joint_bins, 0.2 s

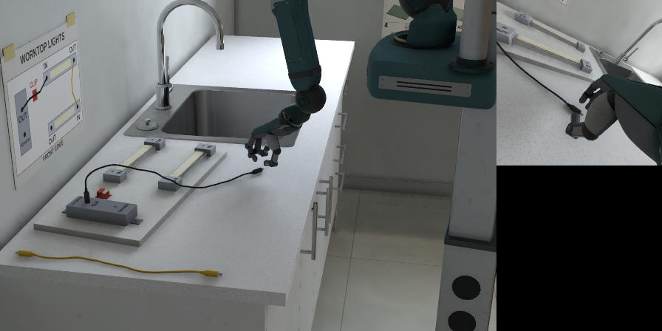R joints 15 72 124 -56 16, 452 -77 28, 11 15 -98, 89 -46 3, 15, tips 17 26 106, 17 68 108, 7 43 74. Torso joints 935. Base. Camera -142 1762 818, 30 -88 -38, -95 -32 0

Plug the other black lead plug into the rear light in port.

129 128 128 128 127 41 128 128 128 128 128 128 128 128 128 128 128 128 128
